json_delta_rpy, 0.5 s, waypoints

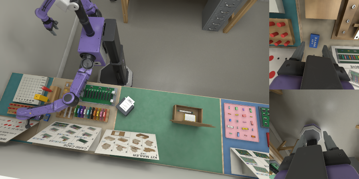R 470 -149 152, 0 0 -100, -1 -100 0, 62. L 445 650 67, 0 0 -100, -98 22 0, 63. Base. Camera -358 720 1243, 3 -29 -96, -100 -6 -2

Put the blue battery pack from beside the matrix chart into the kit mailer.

{"right": {"position": {"x": -0.1, "y": -0.2, "z": 0.0}}, "left": {"position": {"x": 0.1, "y": 1.5, "z": -49.8}, "rotation": {"roll": 0.0, "pitch": -0.1, "yaw": 1.7}}}
